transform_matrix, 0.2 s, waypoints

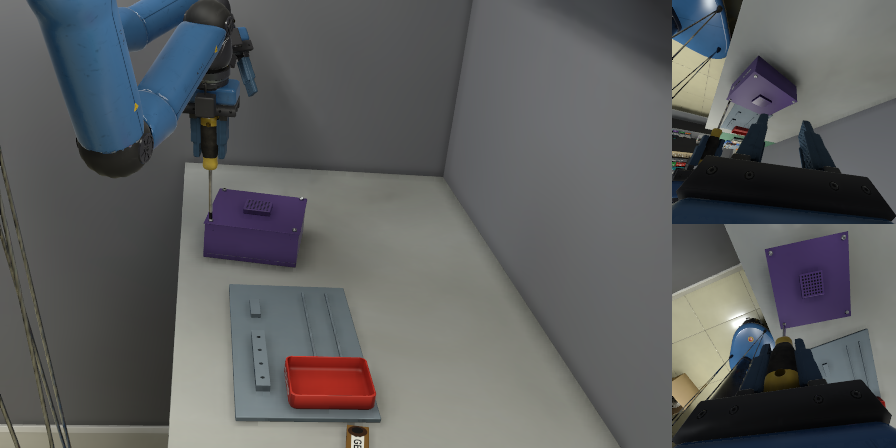R 431 109 215, 11 9 -99, 83 -56 4, 31. L 588 329 246, 11 -59 -80, 99 7 9, 44. Base. Camera -186 -1236 735, 51 76 -40, 85 -51 11
right matrix: 0.550 0.828 0.108 0.431 0.824 -0.559 0.088 0.109 0.133 0.040 -0.990 0.215; gripper: 0.031
left matrix: -0.004 0.994 0.113 0.588 0.807 0.070 -0.587 0.329 -0.591 0.089 -0.802 0.246; gripper: 0.044
base: 0.000 0.000 0.000

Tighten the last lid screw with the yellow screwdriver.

right matrix: 0.356 0.929 0.103 0.429 0.926 -0.366 0.092 0.109 0.123 0.063 -0.990 0.222; gripper: 0.000
left matrix: 0.003 0.995 0.103 0.587 0.804 0.059 -0.592 0.329 -0.595 0.084 -0.799 0.247
